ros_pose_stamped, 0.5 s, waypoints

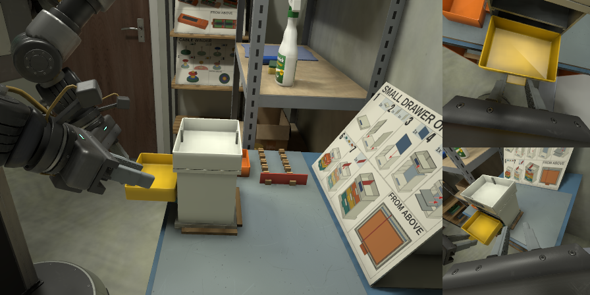R 633 -46 1064, 34 74 -59, 91 -41 0, 29. L 473 87 946, 45 22 -87, 45 -89 0, 39. Base. Camera 925 -363 1332, -39 80 -46, 89 46 4
right_pose: {position: {x: 0.6326, y: -0.0465, z: 1.0642}, orientation: {x: -0.748, y: -0.483, z: -0.383, w: 0.245}}
right_gripper: {position: 0.0292}
left_pose: {position: {x: 0.4725, y: 0.0868, z: 0.9456}, orientation: {x: -0.940, y: -0.222, z: -0.253, w: 0.059}}
left_gripper: {position: 0.0389}
base: {forward: 0.0000, left: 0.0000, turn_left: 0.000}

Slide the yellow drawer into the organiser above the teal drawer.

right_pose: {position: {x: 0.6326, y: -0.0464, z: 1.0643}, orientation: {x: -0.748, y: -0.483, z: -0.383, w: 0.245}}
left_pose: {position: {x: 0.5221, y: 0.1114, z: 0.9459}, orientation: {x: -0.940, y: -0.221, z: -0.254, w: 0.058}}
left_gripper: {position: 0.0293}
base: {forward: -0.0001, left: 0.0000, turn_left: 0.000}
